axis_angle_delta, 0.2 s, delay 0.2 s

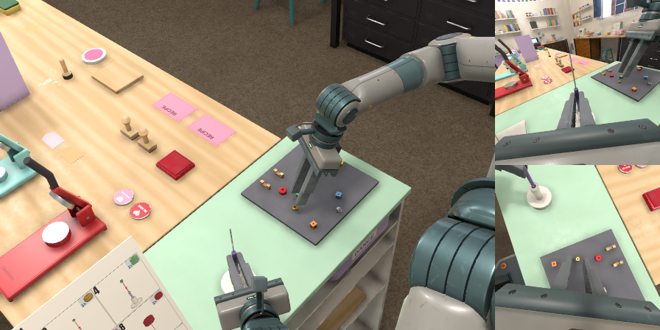R 531 -4 864, 18 29 -94, 85 -52 0, 27. L 498 240 900, 81 -48 -35, -51 -86 -1, 9. Base. Camera -4 624 1833, 52 -46 -72, -73 -68 -8

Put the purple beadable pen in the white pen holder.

left position: 0.0 0.0 -1.3; gripper: 0.0
base: 0.0 0.0 0.0
